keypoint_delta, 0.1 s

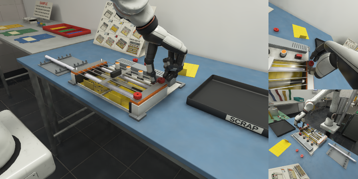R 100 291 592, -1 100 0, 91 1 42, 35, tips 21 38 177, 34 95 178, 9 95 178, -14 57 93, -30 55 84. Base. Camera 380, 1 50 86, 100 -1 0

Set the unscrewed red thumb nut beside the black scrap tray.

R500500502502499505499499488t499500500i500499500r500499500l500500500 B500500500
